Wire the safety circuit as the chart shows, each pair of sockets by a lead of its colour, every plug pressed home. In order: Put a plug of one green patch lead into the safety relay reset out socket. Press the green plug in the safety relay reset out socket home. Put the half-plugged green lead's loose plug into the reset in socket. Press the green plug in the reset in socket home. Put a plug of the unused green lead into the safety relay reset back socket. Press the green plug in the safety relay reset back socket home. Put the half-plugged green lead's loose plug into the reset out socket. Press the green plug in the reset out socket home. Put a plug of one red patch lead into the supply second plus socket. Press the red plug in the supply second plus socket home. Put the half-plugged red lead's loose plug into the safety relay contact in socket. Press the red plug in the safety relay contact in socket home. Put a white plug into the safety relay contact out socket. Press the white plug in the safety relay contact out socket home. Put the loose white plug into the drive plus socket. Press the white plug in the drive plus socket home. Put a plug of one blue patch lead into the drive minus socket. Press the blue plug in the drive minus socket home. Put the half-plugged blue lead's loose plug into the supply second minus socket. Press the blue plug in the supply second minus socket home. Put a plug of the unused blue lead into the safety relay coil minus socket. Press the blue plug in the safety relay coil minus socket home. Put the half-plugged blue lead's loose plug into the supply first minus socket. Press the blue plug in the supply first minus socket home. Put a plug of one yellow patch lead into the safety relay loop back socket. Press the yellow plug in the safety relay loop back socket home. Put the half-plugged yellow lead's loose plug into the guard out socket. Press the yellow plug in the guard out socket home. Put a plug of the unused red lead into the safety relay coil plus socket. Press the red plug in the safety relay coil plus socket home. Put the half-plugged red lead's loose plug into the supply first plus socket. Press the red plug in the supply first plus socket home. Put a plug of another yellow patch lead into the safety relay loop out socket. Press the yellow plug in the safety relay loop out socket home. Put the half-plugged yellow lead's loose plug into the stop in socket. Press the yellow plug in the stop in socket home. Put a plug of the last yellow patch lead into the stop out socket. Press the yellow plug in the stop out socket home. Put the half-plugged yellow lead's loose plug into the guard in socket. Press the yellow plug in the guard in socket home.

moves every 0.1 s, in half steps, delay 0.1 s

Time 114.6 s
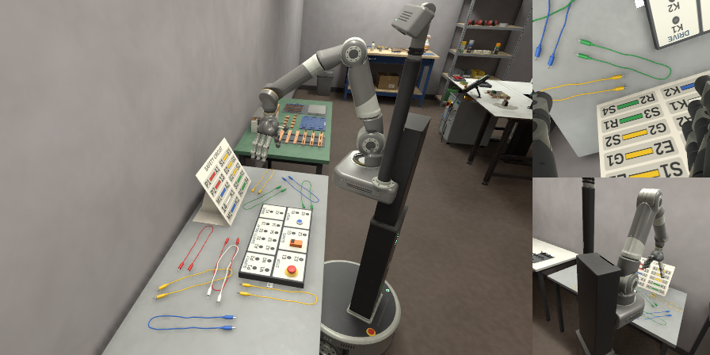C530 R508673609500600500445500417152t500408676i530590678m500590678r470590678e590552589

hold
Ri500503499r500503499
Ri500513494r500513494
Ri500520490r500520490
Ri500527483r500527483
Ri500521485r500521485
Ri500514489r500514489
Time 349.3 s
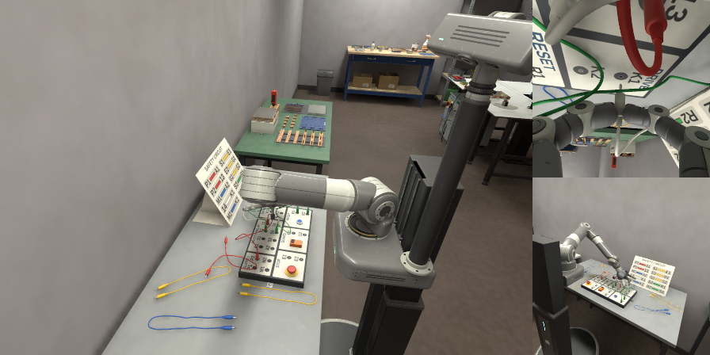C530 R513724565502578563400500502004t500484659i530626655m500511662r470626655e498617440

R503502511
R501510509
R499514502498502499500
R498508493
R497502489500500500500
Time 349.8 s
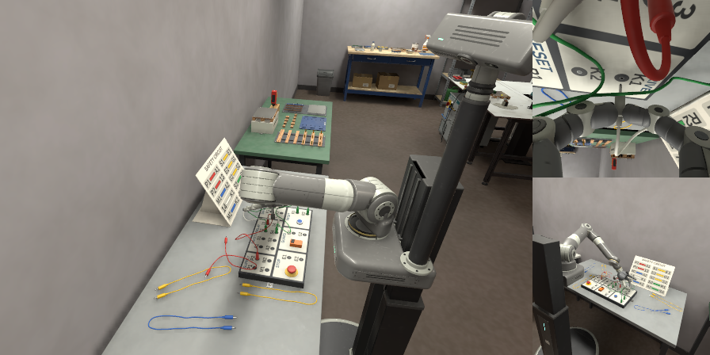C530 R513726567502578563400500503004t500484659i530626655m500511662r470626655e497618442

R499500491
hold
hold
hold
hold
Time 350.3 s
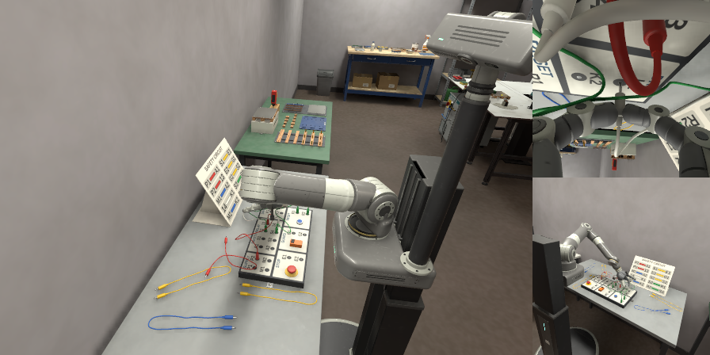C530 R513726565502578563400500503004t500484659i530626655m500511662r470626655e498617441

hold
R502500501497500501500
hold
R500502500
R500506500
R500510500
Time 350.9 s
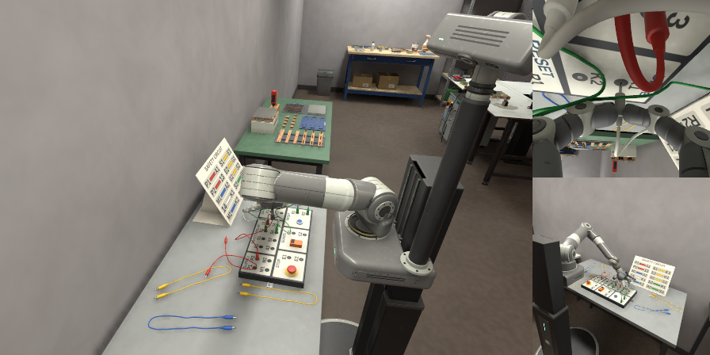C530 R513726565502579562400500503004t500484659i530626655m500511662r470626655e498617442

R500512500
R500510500
hold
hold
R500510500
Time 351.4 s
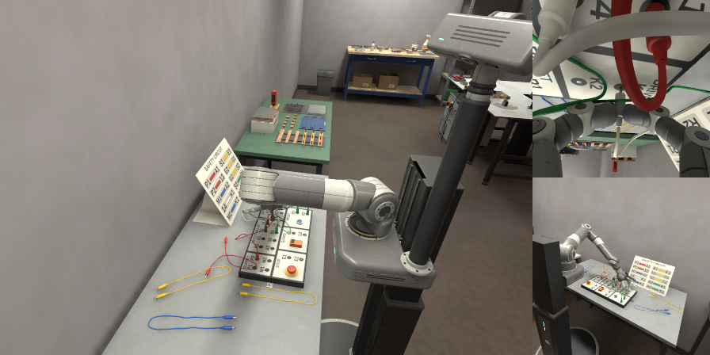C530 R513728566502578562400500503004t500484659i530626655m500511662r470626655e497619442

R501512498
hold
hold
R500506500
hold
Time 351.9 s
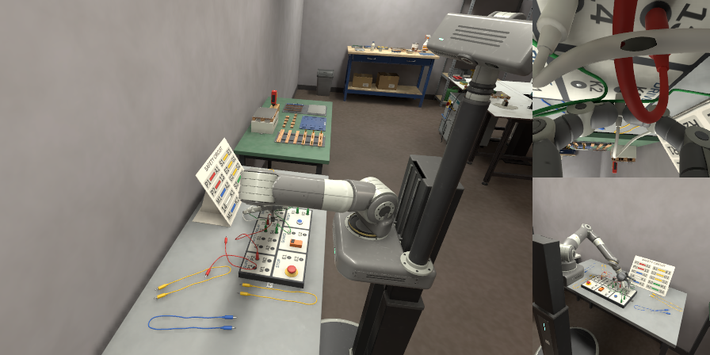C530 R513729565502578562400500503004t500484659i530626655m500511661r470626655e497620442

Rt500499499i500499501m500501498r500499501
Rt500494499m500509498
Rt500493499m500511498
Rt500493499m500508500
Rt500497500m500502501
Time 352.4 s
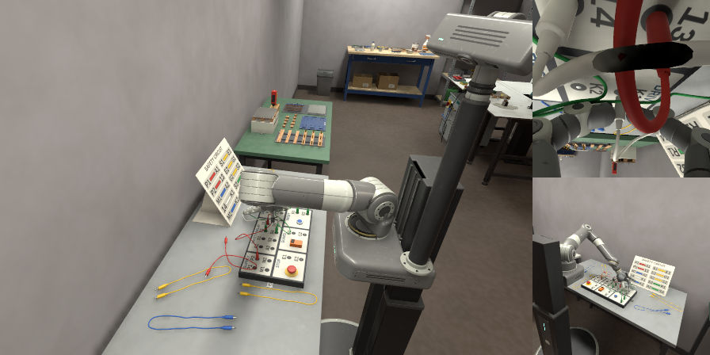C530 R513729565502579562400500503014t500480658i530625656m500518659r470625656e497620442

Rt500500501m500499501
R500500500498500499500t500501501e500502500
R499496502485500501500m500499500
R499490504472498501500t500501500
R499488508466500501500
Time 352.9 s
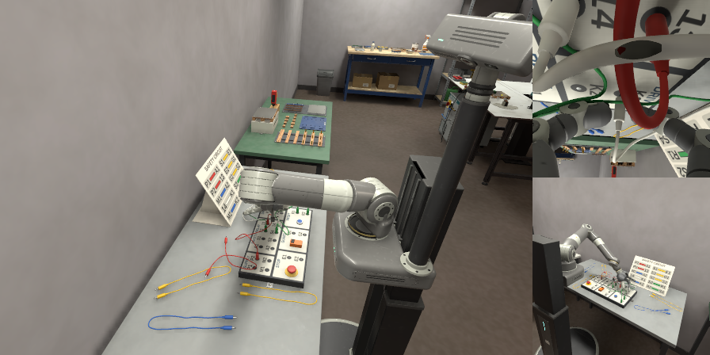C530 R513729565502581558400500503018t500478658i530625656m500520660r470625656e497616445

R499488508466500501500
R500488506466500501500
R501490504466500501500
R500490506466500501500
R500492506468500502500
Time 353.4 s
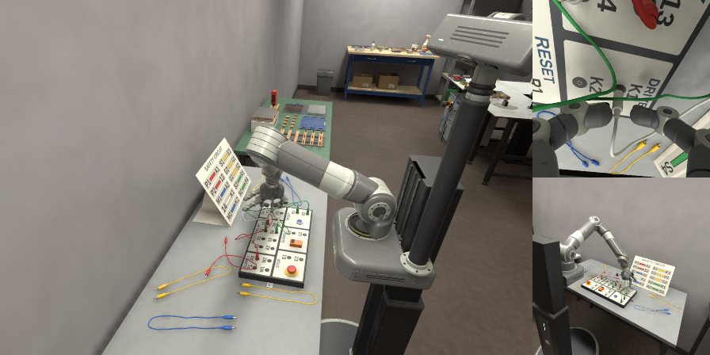C530 R512726566501596530400500502018t500479658i530625656m500519660r470625656e503599469

R501494503478502501500
hold
hold
hold
Rt500504500m500496500
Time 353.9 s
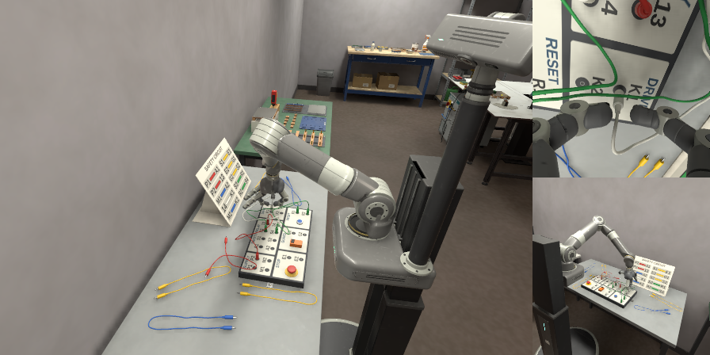C530 R513725566500599514400500503018t500479658i530625656m500519660r470625656e505597478

Rt500505500m500495500
Rm500495500
Rt500504500m500495500
Rt500504500m500495500
Rt500504500m500495500
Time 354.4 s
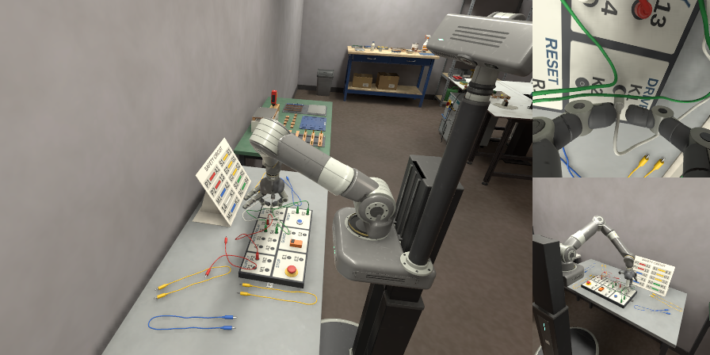C530 R513725566500599514400500503008t500483658i530625656m500514660r470625656e505597478

Rt500504500m500495500
Rt500504500m500499500
R500502500t500503498i500499502m500494497r500498502
R500510500t500503497i500498502r500496504
R499516502500498500500i500496504r500495504
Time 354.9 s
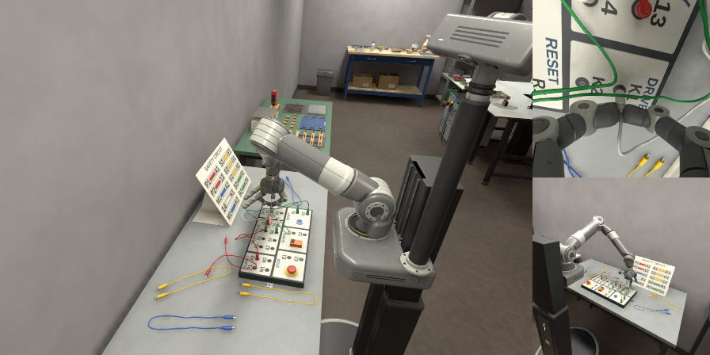C530 R513725566500599514400500503001t500487659i530625656m500511661r470625657e505597478

R500520500t500503498i500495505m500493497r500495504
R500526500i500495504r500496503
R500530500t500505499i500498502m500491497r500497502
R498532499
R498528499t500506499m500490497r500498502
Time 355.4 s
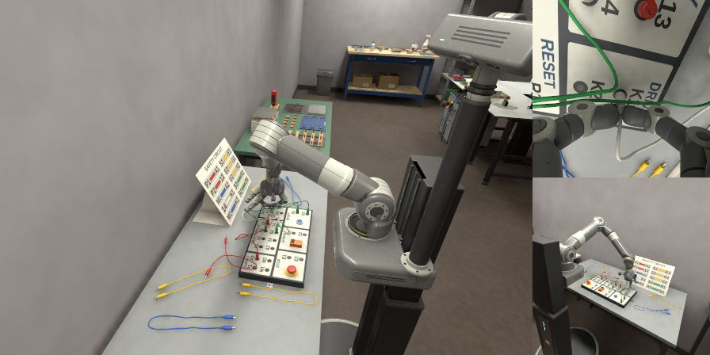C530 R513728567500599515400500502002t500486656i530617664m500511658r470617663e504599480

hold
Ri500499500m500488497r500498502
hold
R498524499t500507499i500501499m500487496r500498501
R498514499t500503500i500503497m500493498r500501499
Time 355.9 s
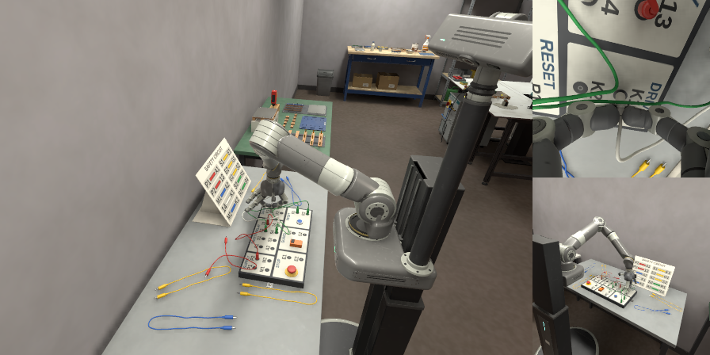C530 R513728567500599515400499502002t500486655i530615665m500511658r470615665e505599480

R500504500500500500500t500496502i500508494m500503501r500507495
R500502500t500491502i500508493m500510502r500510492
R502498501t500490502m500512502
R499470502i500509492
R499440502502504501500m500503501r500504496
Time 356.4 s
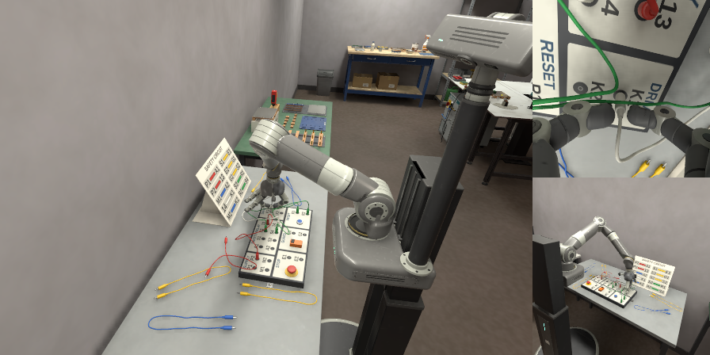C530 R513728567500599514400499502019t500478657i530618663m500520660r470622660e505597478

R503442505505516504500t500499500i500505496
R506460515508528507500i500504497
R506472525508534507500i500501498
R509476530508534509500r500503497
R510482533509534510500i500502498
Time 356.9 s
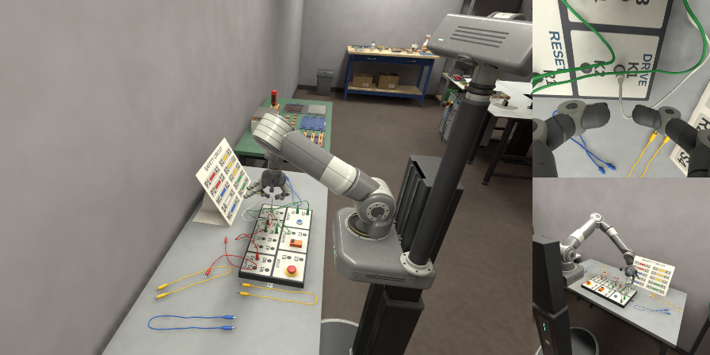C530 R514715570499598520402494521022t500476657i530624658m500522661r470622660e508592475

R512486534509534510500
R509488535509532510500
R509490537509532511500r500503497
R511492537509534511500
R511492537509532511500
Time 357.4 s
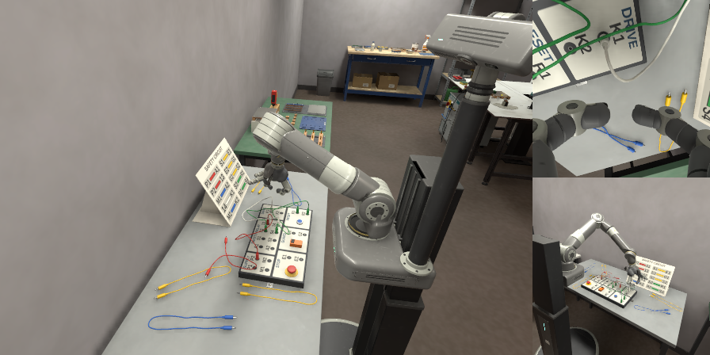C530 R517711580497596529415482550022t500476657i530623659m500522661r470620661e508592477

R511494537508532513500r500503497
R513496536510532514500
R511496535510532514500r500503497
R511498537508532515500r500503497e498510518
R511498537508530515500r500506494
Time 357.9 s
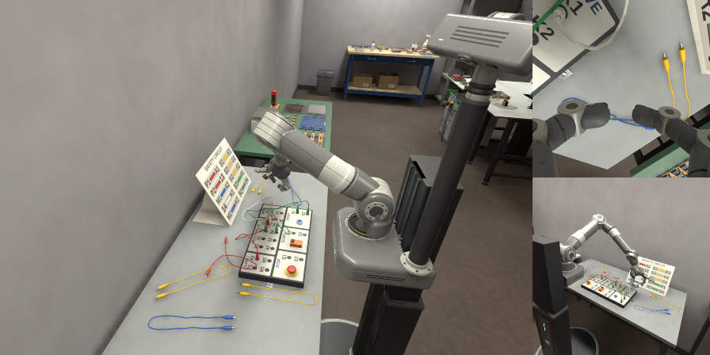C530 R520710590496592538438468572022t500476657i530623658m500522661r470618663e508594481

R511500537509530516500
R511500537509530518500
R511500537509530518500
R511500537507530517500
R511502537506530519500
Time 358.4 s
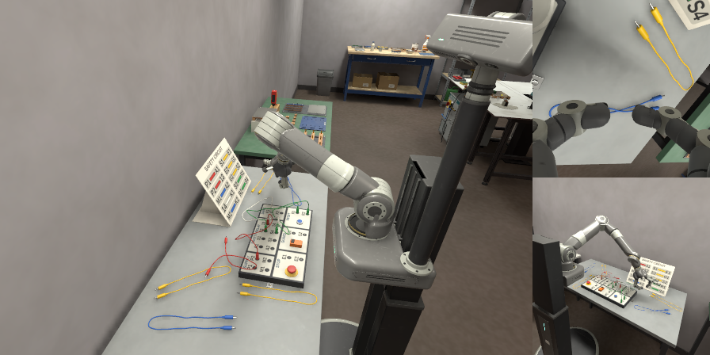C530 R523710601494588546469454583022t500476657i530623658m500522661r470619662e509595488

R513504538508530520500
R511504537508528520500
R509504537508528520500e504510525
R511506535508528522500e504512525
R511508535508528522500e506512525
